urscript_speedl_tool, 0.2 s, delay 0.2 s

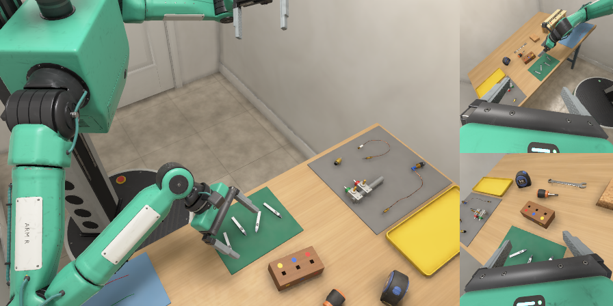R 27 730 383, 71 67 -22, -40 13 -91, 110. L 72 442 775, 2 65 -76, -87 38 31, 110. Camera 842, -1 76 65, 100 1 0

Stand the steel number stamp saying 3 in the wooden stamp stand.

speedl(in_tool([-0.090, -0.051, 0.037, -0.11, -0.13, -0.15]), a=5) # right
rq_move(0) # right
speedl(in_tool([-0.003, 0.000, -0.003, 0.00, 0.00, 0.00]), a=5) # left
rq_move(0) # left
